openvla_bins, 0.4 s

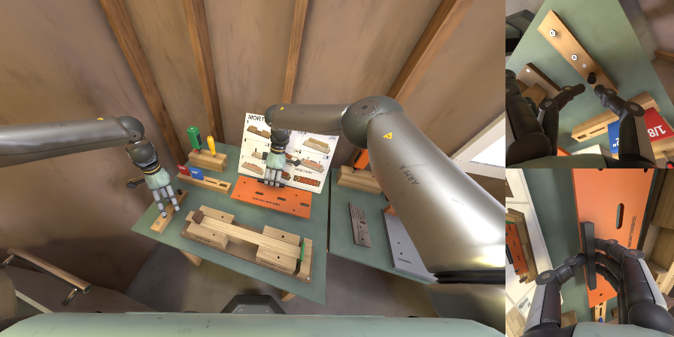R 86 58 735, -7 86 51, -27 47 -84, 9, tips 0 -14 144, 23 13 147, 0 13 147, -23 12 147. L -345 109 692, 4 72 69, -45 -61 66, 13, tips 0 16 145, 23 -102 129, 0 -15 146, -23 -96 134. Base. Camera 1522, 0 -68 -74

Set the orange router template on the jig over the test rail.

97 138 68 125 127 131 0 128 128 128 128 128 128 128 128 128 128 128 128 128 128 128 128 128 128 27 128 128 128 128 128 128 128 128 128 128 128 128 128 128 128
